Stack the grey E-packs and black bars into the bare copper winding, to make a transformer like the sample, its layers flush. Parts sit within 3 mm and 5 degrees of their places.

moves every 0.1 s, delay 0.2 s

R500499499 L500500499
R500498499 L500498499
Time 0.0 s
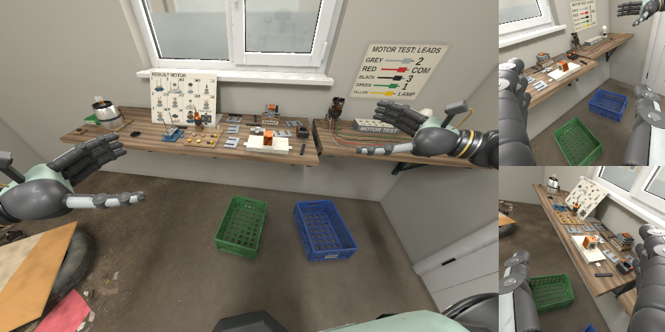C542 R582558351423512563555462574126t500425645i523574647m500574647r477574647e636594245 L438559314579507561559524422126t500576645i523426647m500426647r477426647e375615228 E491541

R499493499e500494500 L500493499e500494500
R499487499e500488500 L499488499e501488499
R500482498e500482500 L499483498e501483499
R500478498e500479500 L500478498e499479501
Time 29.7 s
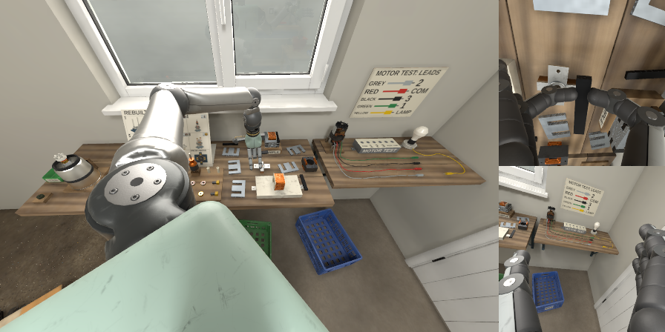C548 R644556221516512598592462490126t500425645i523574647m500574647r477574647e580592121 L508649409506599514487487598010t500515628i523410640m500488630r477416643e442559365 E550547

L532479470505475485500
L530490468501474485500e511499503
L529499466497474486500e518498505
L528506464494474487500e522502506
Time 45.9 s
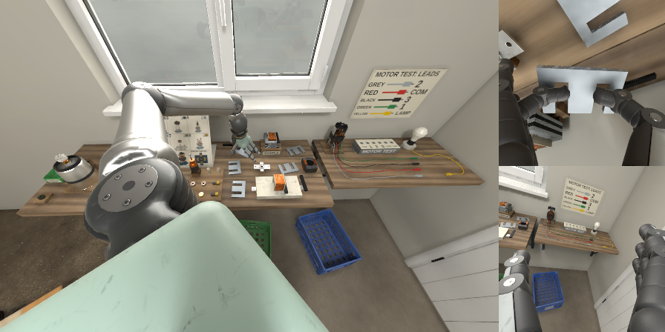C548 R644557221516513598592462490126t500425645i523574647m500574647r477574647e579593121 L494651416506594534416486552025t500522630i523416643m500479630r477413641e429557360 E550547

L526486454499528507500
L523494455493527508500
L519505456489526510500
L515517457487525510500e528497511
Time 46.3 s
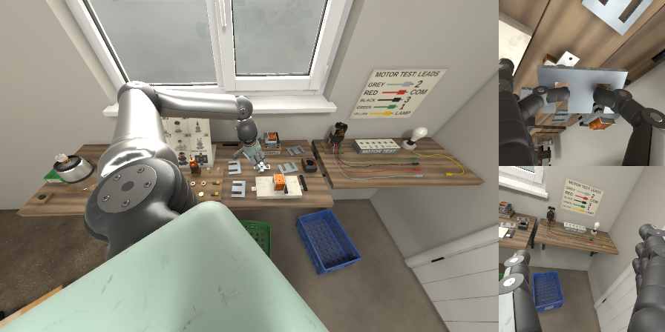C548 R644557221516512598592462490126t500425645i523574647m500574647r477574647e579593121 L506644396512593534447477581025t500522630i523416643m500479630r477413641e427556359 E550547

L512526458485523510500e531499513
L509531463484520509500e533503511
L506531470486516507500e531507509
L503524481491510504500e523507506
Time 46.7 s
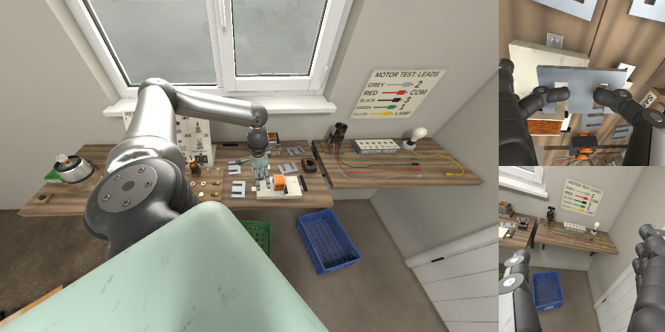C548 R644557221516512598592462490126t500425645i523574647m500574647r477574647e579593121 L512653377505599512483489598025t500522630i523416643m500479630r477413641e438556364 E550547

L501516489496506502500
hold
L499499499500500500500
hold
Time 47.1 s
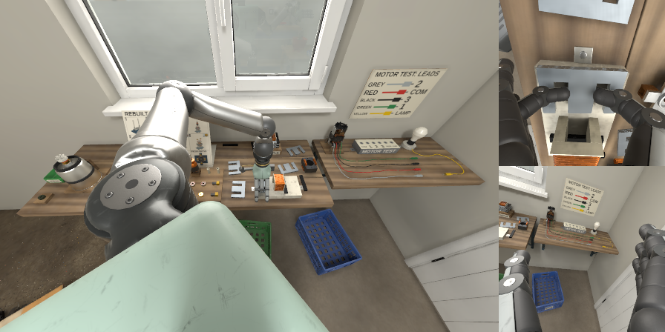C548 R644557221516512598592462490126t500425645i523574647m500574647r477574647e579593121 L513663370500600500498500600025t500522630i523416643m500479630r477413641e448558366 E550547

hold
L507501500504500500500
L513503500507499500500
L513503499
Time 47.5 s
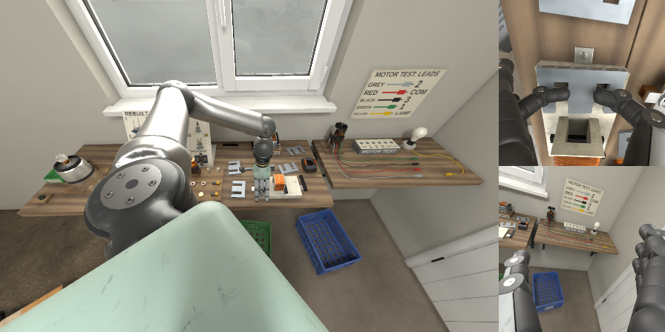C548 R644557221516512598592462490126t500425645i523574647m500574647r477574647e579593121 L514663370500600501498499600025t500522630i523416643m500479630r477413641e448558366 E550547

L511501499
L511499500
L512498500
L512498500
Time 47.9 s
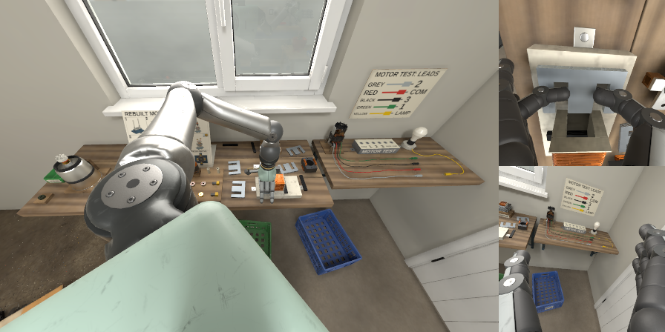C548 R644557221516512598592462490126t500425645i523574647m500574647r477574647e579593121 L519665370499600506497494600025t500522630i523416643m500479630r477413641e454559367 E550547

L513499500
L509500500
L504500499
L501499499
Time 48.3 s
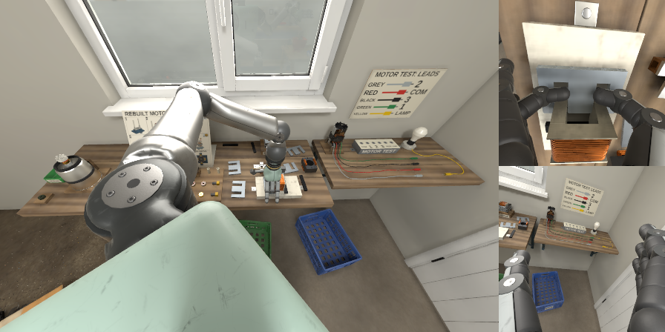C548 R644557221516512598592462490126t500425645i523574647m500574647r477574647e579593121 L525665370499600506497494600025t500522630i523416643m500479630r477413641e460560368 E550547

hold
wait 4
L498500500
hold
hold
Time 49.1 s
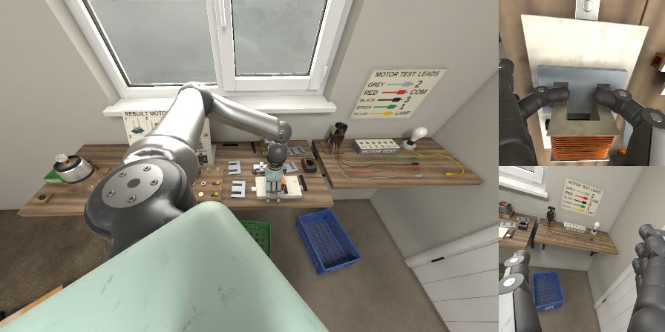C548 R644557221516512598592462490126t500425645i523574647m500574647r477574647e579593121 L526665370500600506497494600025t500522630i523416643m500479630r477413641e461560368 E550547

Lt500492496m500511495r500499499
Lt500499500m500501500r500499500
Lt500501500m500499500
Lt500501500r500499499
Lt500502500m500498500
L499500500m500498500r500501501
